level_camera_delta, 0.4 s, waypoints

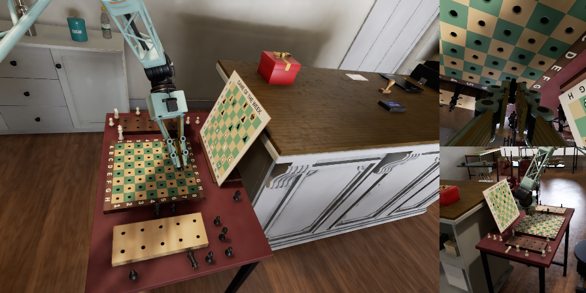R -37 579 561, 35 71 -61, 86 0 51, 11. Base. Camera 662, 12 65 75, 98 -19 0

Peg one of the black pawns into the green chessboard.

R496504502492501495496 B499500500
